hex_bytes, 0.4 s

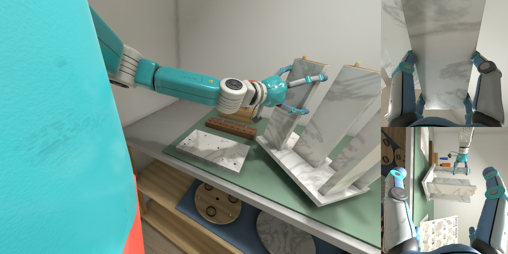R 277 231 -17, 9 1 100, 71 -71 -6, 126, tips 0 -86 115, 86 0 115, 0 86 115, -86 0 115. L 307 112 409, 97 -1 24, -18 62 76, 114, tips 0 64 124, 65 0 125, 0 -63 124, -64 0 124. Base. Head 59 30. Camera 398, 0 50 87, 100 0 0

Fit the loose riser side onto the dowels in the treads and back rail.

8008008008008008000008008008008008008008008008008008008005625617B78C2674B9E38C80080080080980D80D80080C8007FD80D7FD800800800800800
